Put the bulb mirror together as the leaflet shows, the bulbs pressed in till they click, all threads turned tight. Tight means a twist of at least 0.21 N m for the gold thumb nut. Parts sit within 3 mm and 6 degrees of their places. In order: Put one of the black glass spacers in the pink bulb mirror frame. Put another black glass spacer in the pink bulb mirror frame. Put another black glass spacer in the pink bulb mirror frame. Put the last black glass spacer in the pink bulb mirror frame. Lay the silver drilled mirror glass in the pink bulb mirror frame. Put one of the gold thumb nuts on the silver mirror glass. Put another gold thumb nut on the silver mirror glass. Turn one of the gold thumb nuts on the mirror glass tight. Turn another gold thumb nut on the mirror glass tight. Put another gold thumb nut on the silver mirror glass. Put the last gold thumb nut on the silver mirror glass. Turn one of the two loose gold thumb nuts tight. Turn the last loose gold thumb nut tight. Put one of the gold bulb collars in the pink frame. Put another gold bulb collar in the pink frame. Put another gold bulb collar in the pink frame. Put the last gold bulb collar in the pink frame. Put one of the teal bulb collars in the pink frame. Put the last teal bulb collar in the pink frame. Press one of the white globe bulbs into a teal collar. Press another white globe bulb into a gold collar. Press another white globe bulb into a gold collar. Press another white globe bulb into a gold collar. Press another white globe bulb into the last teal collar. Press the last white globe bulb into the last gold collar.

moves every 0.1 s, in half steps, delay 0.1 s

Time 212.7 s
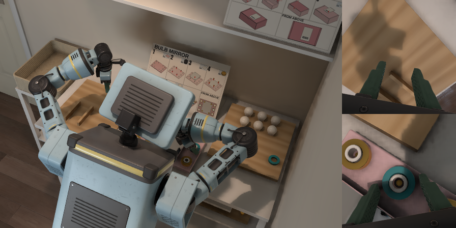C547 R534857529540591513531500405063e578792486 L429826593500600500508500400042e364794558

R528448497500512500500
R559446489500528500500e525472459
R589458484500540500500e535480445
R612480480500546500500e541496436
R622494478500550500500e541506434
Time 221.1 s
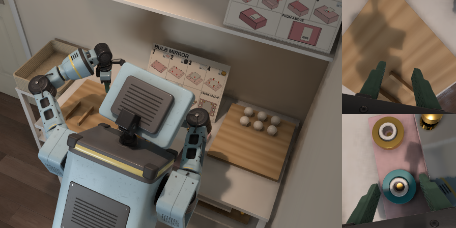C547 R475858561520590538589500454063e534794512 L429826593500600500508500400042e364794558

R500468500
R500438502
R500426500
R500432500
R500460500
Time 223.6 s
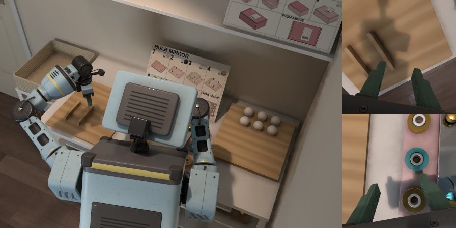C547 R462841552509591542598500480063e533786519 L409826570500600500534500406042e356794519

hold
R523500504498506500492
R550500505496512501500
R579500510492516501500
R598498513491520504500
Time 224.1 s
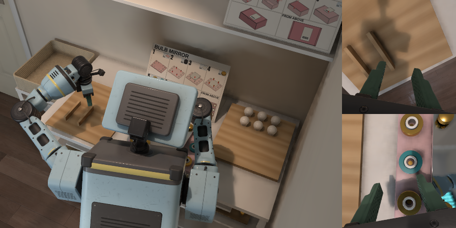C547 R467841552510591540597500476055e537786519 L409826570500600500534500406042e356794519

R612498514491524504500
R621498515491526504500
R623498514491528504500
R623498514489528504500
R623498516489528504500
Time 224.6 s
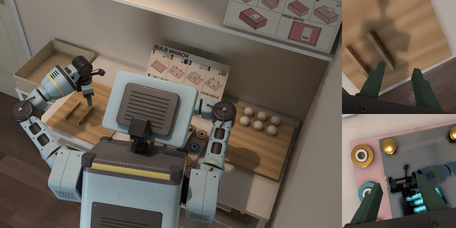C547 R497841556514595529589500455055e562787515 L410826570500600500534500406042e356794519

R621498517491528506500
R621498515491526506500e572504460
R621498515491526506500e569506457
R619496517491528508500e558508461
R621498517491528508500e554510460
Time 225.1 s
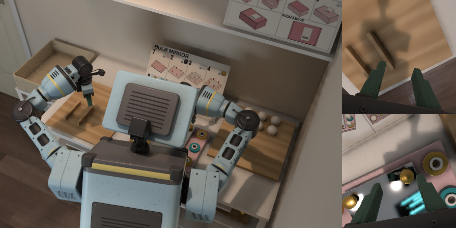C547 R530840560515598517575500434055e583789505 L410826570500600500534500406042e356794519

R621498517493526507500e548508461
R621498517493526507500
R619496517493528507500
R619498517493528507500
R617498517496526509500
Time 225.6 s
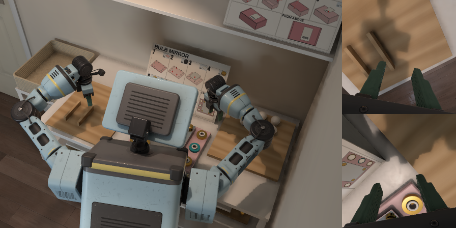C547 R563840565509599506555500417055e596792495 L410826570500600500534500406042e356793519

R617498515496526509500
R606500515498524509500
R592502514497522507500
R567512510499516504500
R542520509500510502500
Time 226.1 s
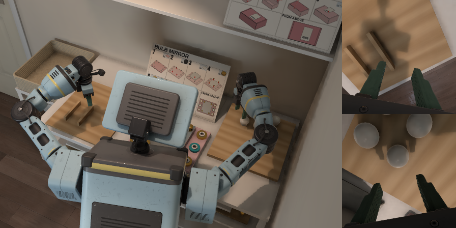C547 R593840569501600500535500406055e598795493 L410826570500600500534500406042e356794519

R521514504
hold
hold
hold
R498510502
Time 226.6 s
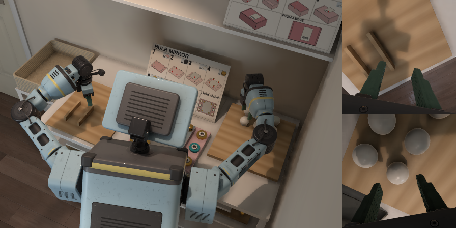C547 R599842570500600500530500405055e598796493 L410826570500600500534500406042e356793519

R498522502
R498536502
R500542500
R500544500
R500540500
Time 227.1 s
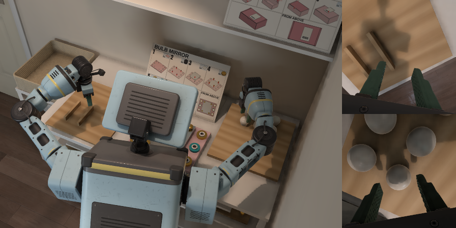C547 R599849570500600500530500405055e598799493 L410826570500600500534500406042e356793519

R498532502e499504504
R498524500e500504502
R500512500e502504498
hold
hold
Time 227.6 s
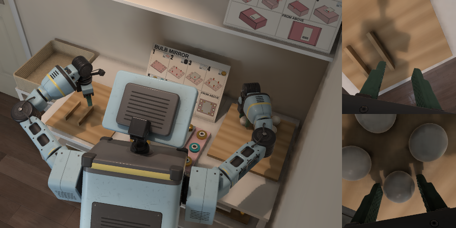C547 R598857570500600500530500405055e598802493 L410826570500600500534500406042e356794519

hold
R500500500498500500460
R500500500498500500460
R500500500500500500460
R500500500500500500490
R500500500500500500490
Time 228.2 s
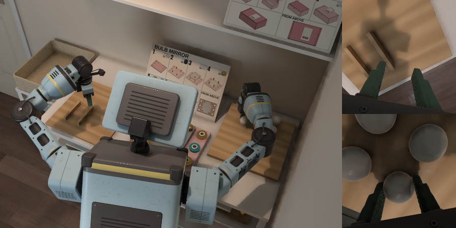C547 R599857570500600500530500405044e598801494 L410826570500600500534500406042e356794519

R500500500500500500490
R500498500
R500480500
R498456498
R486432492
R472424483
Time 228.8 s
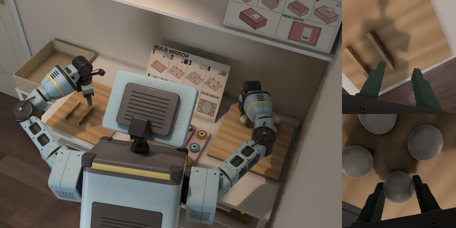C547 R598852570500600500530500405044e598799494 L410826570500600500534500406042e356794519

R447440467
R424468451
R410488443
R406496440
R405502438e513494479
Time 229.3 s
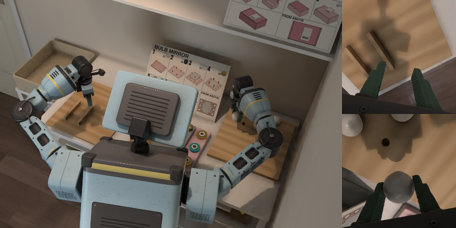C547 R583839560501600500530500405044e603794487 L410826570500600500534500406042e356794519

R405502438
R404502440
R404504440
R404502440
R406502440e488490514
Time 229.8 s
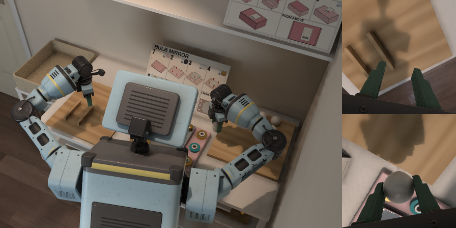C547 R557839544501600500530500405044e604793484 L410826570500600500534500406042e356793519

R415504444e483488519
R429508454e482492522
R445516467
R465520478
R484516489
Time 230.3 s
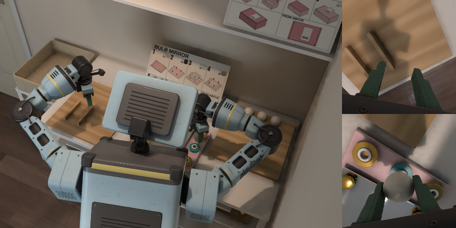C547 R536841531501600500530500405044e600791489 L409826570500600500534500406042e356794519

hold
hold
R500500500
R500502500
R500514502
R500526502
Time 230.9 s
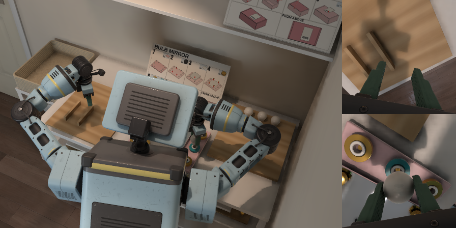C547 R534843529500600499530499405044e600792490 L410826570500600500534500406042e356794519

R500530502
R500526500
R500520500
R500518500
R500518500
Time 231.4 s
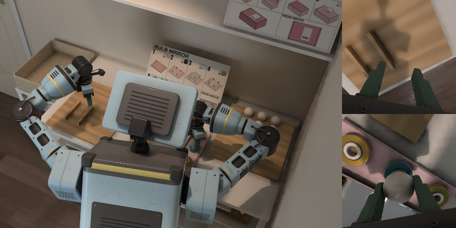C547 R534850529500600499530499405044e600796491 L410826570500600500534500406042e356794519

R500516500
R500518500
R500524500
hold
hold
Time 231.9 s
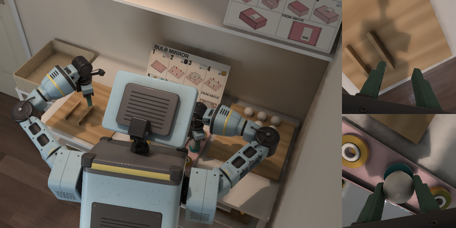C547 R534852530501600500530499405044e600797491 L410826570500600500534500406042e356794519

R500510498
R500498498
R500496498
hold
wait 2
R500500500
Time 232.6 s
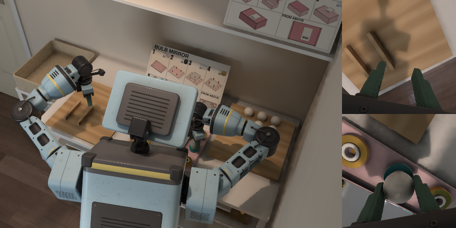C547 R534852530500600499530499405044e600797491 L410826570500600500534500406042e356794519

hold
hold
hold
R500500500500500500511
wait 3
R500498500
R502480500
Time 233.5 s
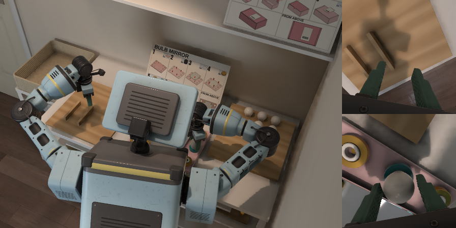C547 R534852530500600499530499405055e600797491 L410826570500600500534500406042e356794519

R507458503
R529446513
R555446524
R581462534
R599484541
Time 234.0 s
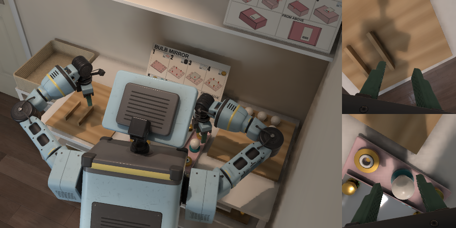C547 R543840533500600500530500405055e602793487 L409826570500600500534500406042e356794519

R608496543e524502463
R608500545
R608500545
R610500545
R610500547
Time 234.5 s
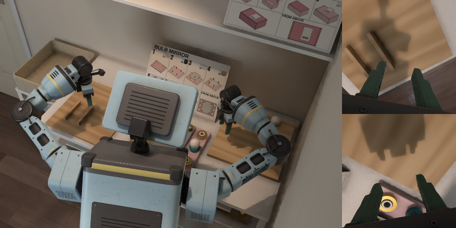C547 R572839545500600499530499405055e608795479 L410826570500600500534500406042e356794519

R608500547
R608500547
R606500546
R599502541e483492528 Le500502500
R586504537
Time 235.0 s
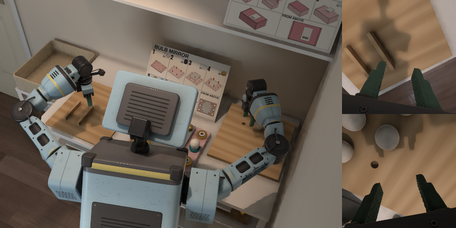C547 R601839557499600499530500405055e607796481 L410826570500600500534500406042e356794519

R564510529
R542520521
R523516512
R507508505
hold
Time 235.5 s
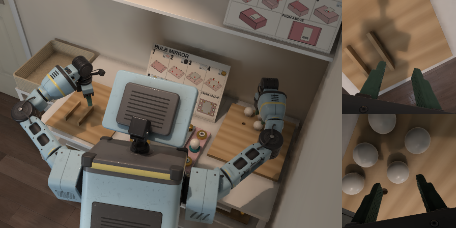C547 R615842563500600500530500405055e603796487 L410826570500600500534500406042e356794519

hold
R500510500
R500522500
R500534502
R500542502
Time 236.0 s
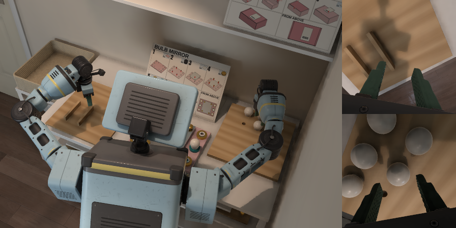C547 R614845563500600500530500405055e603797487 L410826570500600500534500406042e356794519

R500544500
R500540500
R500532500
R500524500
R500512500
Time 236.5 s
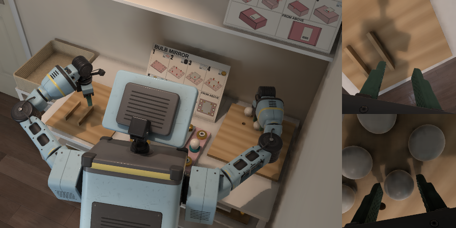C547 R614856563500600500530500405055e603802487 L410826570500600500534500406042e356794519

hold
hold
R500500500500500500460
R500500500500500500460
R500500500500500500460
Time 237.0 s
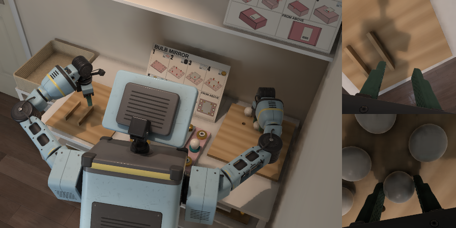C547 R614857563500600500530500405044e604802487 L410826570500600500534500406042e356794519

R500500500500500500490
R500500500500500500490
R500500500500500500490
R500488500
R500466500
R489440498
R473422495
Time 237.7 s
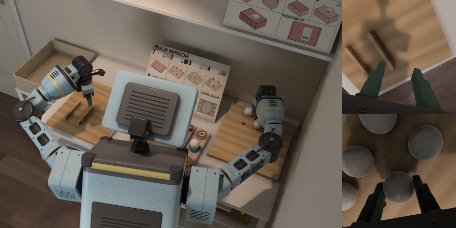C547 R614852563500600500530500405044e603801487 L410826570500600500534500406042e356794519

R443430490
R409458482
R388484478e510488486
R382496477e505490493
R380500475
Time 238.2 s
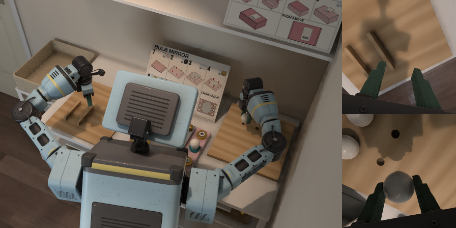C547 R593839559501600500530500405044e605795484 L410826570500600500534500406042e356794519

R380502475
R380504475
R378502476
R384502478e477494531
R399506480e475492531
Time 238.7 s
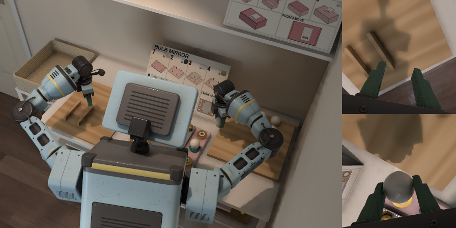C547 R560840552501600500530500405044e602795488 L410826570500600500534500406042e356794519

R420512484e480496524
R445520490
R468518494
R487510498
hold
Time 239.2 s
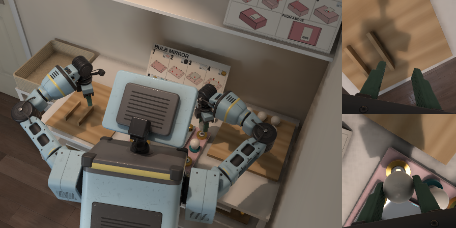C547 R544843549500600499530499405044e597794494 L410826570500600500534500406042e356794519

hold
hold
R500514500
R498526500
R500528500
R500524500
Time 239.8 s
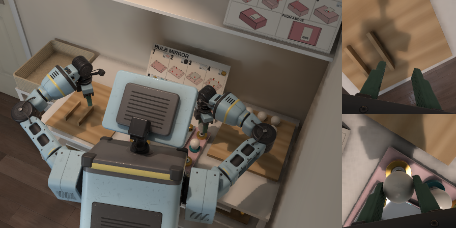C547 R544846549500600499530499405044e597796494 L410826570500600500534500406042e356794519

R500522500
R500520500
R500516500
R500516500
R500518500
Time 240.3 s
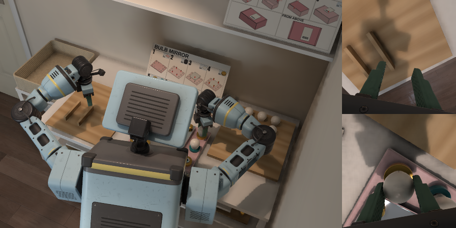C547 R544851549500600499530499405044e597798494 L410826570500600500534500406042e356794519

R500522500
R500524500
hold
hold
R500510500
R500498500
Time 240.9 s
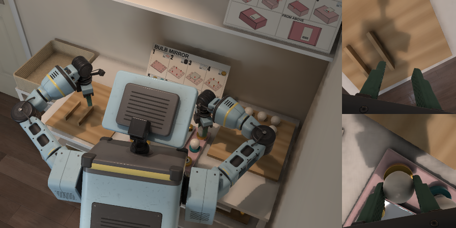C547 R544852549501600500530499405044e597799494 L409826570500600500534500406042e356794519

R500496500
hold
hold
hold
R500500500
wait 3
R500500500500500500511
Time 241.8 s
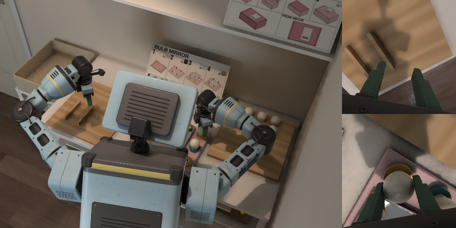C547 R544852549500600499530499405044e597799494 L410826570500600500534500406042e356794519

hold
hold
hold
R500498500
R502482500
R508458501
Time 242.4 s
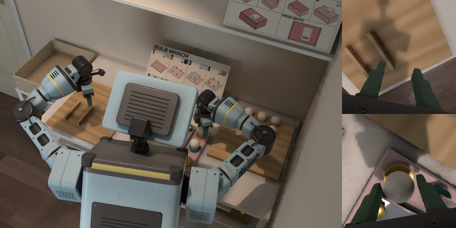C547 R544852549500600499530499405055e597799494 L410826570500600500534500406042e356794519

R531446502
R558444506
R587462509
R607484509
R617496507
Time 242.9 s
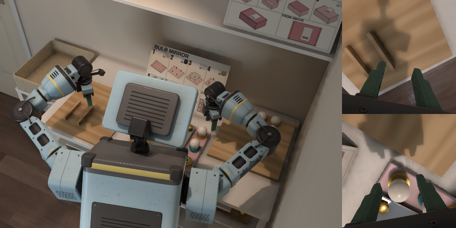C547 R556840550500600500530500405055e601795489 L409826570500600500534500406042e356794519

R616498509e529500460
R616500509e520498466
R616498509
R618500509
R616500509
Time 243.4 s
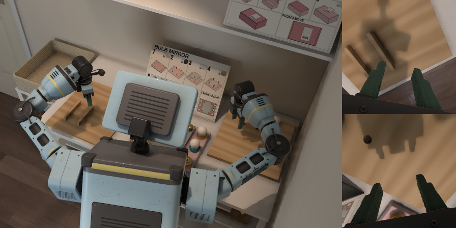C547 R588839553500600500531500405055e608796480 L410826570500600500534500406042e356794519

R616498509
R614498510
R605502509
R593504509
R570512507
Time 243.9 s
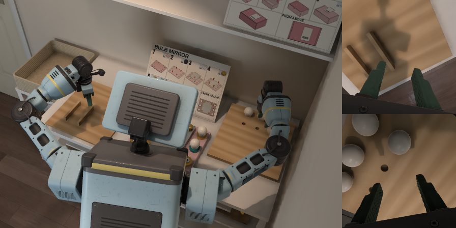C547 R619839555499600500530500405055e608797480 L410826570500600500534500406042e356794519

R546520506
R523516504
hold
R500500502
hold
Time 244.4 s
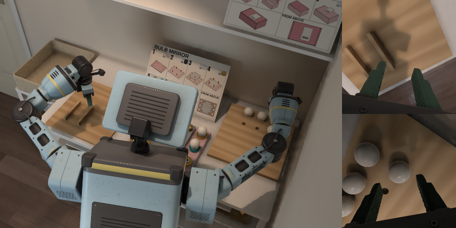C547 R630842556500600500530500405055e605797484 L410826570500600500534500406042e356794519

R500502500
R500510500
R500520500
R500532500
R500542498
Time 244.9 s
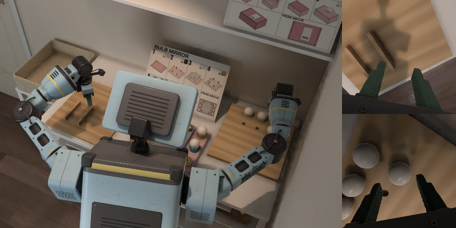C547 R630845556500600500530500405055e606798484 L410826570500600500534500406042e356794519

R502544498
R502542498
R500534500
R500526500
R500514500
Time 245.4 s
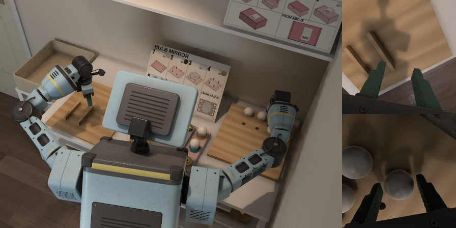C547 R630856556500600500530500405055e607803483 L410826570500600500534500406042e356794519

hold
hold
R500500500500500500460
R500500500500500500460
R500500500500500500460
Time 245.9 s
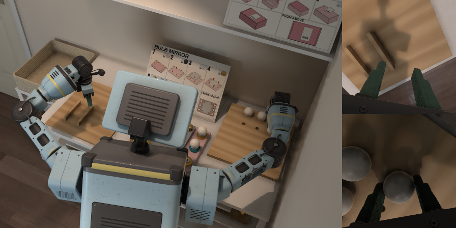C547 R630857556500600500530500405044e607804482 L410826570500600500534500406042e356794519

R500500500500500500490
R500500500500500500490
R500500500500500500490
R500498500
R500482500e500486498
R498458500e498472502
R480434502e499472496
R458422504500502500500e500470498
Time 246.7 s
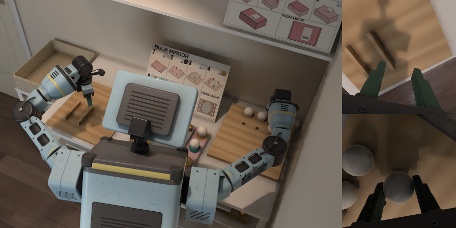C547 R630851556500600500530500405044e607801482 L410825570500600500534500406042e356794520

R425438503500504500500e504476489
R395464505500506500500
R381488503498506500500
R375496507500506502500
R375502507500506502500
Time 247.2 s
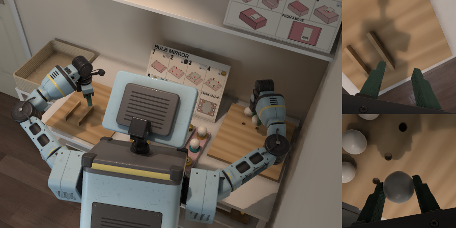C547 R605839557501600500526500403044e607796481 L410826570500600500534500406042e356794520

R375502507500506502500
R375502507e479492530
R375502507498504502500
R377500506500506502500
R377502504500506500500
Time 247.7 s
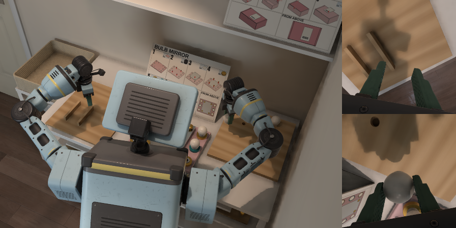C547 R571839558500600500521500402044e602795488 L410826570500600500534500406042e356794519

R376500500500506500500
R375500496e455490545
R378500490500504502500e455488541
R379500483500506502500e447490544
R378500478500506500500
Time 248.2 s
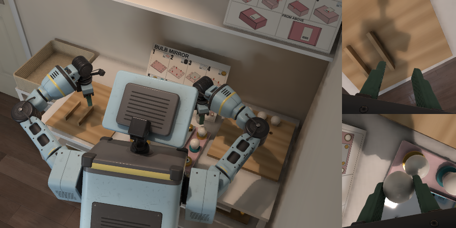C547 R538839557500600500516500401044e591793500 L410826570500600500534500406042e356794520

R380500475500506500500
R381500473500506502500
R379500473500506502500
R379500473500504500500e422488539
R381500473500504500500e416486532
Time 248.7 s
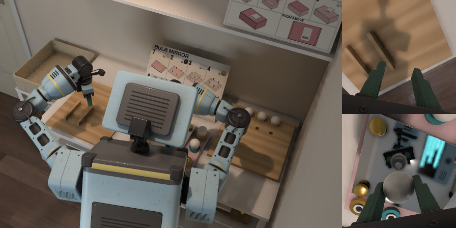C547 R505840550500600500511500401044e573792512 L410826570500600500534500406042e356794519

R381500473502506500500
R381502473502506500500
R390502475500504502500
R405506479500504502500
R428514485
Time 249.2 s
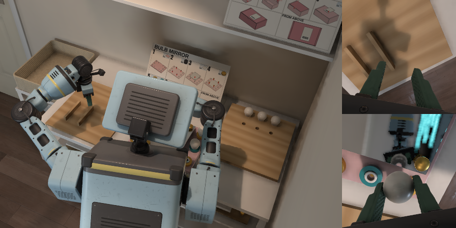C547 R473840543501600500506500400044e548789519 L409826570500600500534500406042e356794520

R449520489
R475516494
hold
R500500500500502500500
hold
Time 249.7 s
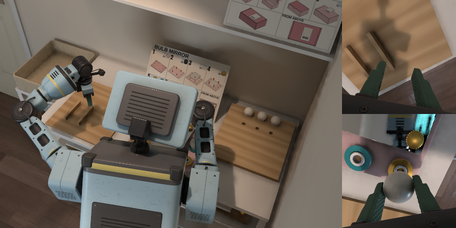C547 R464843541500600500505500400044e538791520 L410826570500600500534500406042e356794520

R500500500500500500500
hold
R500510498
R499524494
R499530494
R500526498
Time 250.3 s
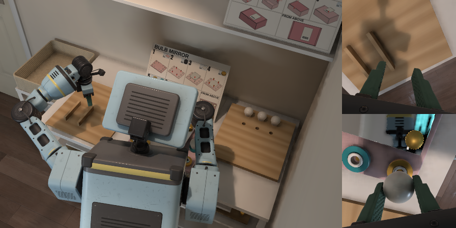C547 R464846540500600500505500400044e538792520 L410826570500600500534500406042e356794520

R500522500
R500520500
R500518500
R500516500
R500518500
